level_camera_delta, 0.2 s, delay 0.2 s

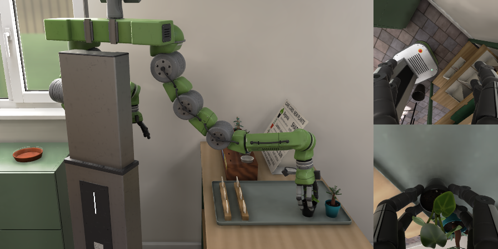R 459 745 1305, 15 98 -9, 51 0 86, 40, tips 18 -27 147, 18 29 147, -18 30 148, -18 -28 147. L -275 680 1861, 0 100 0, 82 0 57, 126, tips 18 74 147, 18 -74 147, -18 -74 147, -18 74 147. Base. Camera 797, 0 31 95, 100 1 0

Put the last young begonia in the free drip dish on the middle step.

R499480506500501500480t500509496i500485495m500483495r500513495 L500500500500500500500 B500500500
